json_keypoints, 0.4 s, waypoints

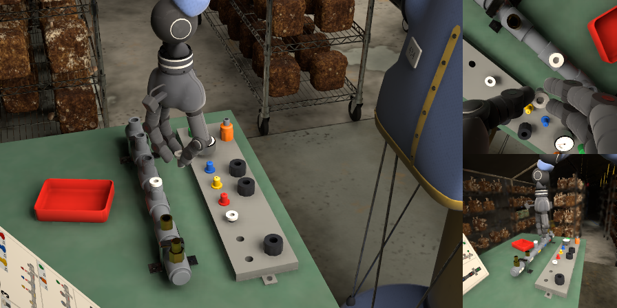R 662 42 128, 1 -1 -100, 64 -77 1, 12, tips 0 -18 176, 15 14 177, -15 19 178. Camera 832 1075 862, -21 -79 -58, -97 25 1
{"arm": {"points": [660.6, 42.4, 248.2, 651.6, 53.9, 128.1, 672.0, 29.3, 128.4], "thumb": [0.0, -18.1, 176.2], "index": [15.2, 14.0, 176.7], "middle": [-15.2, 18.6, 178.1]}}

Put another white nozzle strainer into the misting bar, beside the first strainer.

{"arm": {"points": [705.8, -29.8, 243.9, 700.7, -23.5, 123.8, 713.5, -38.9, 124.1], "thumb": [0.0, -14.6, 174.7], "index": [15.2, 14.0, 176.3], "middle": [-15.2, 12.8, 176.3]}}
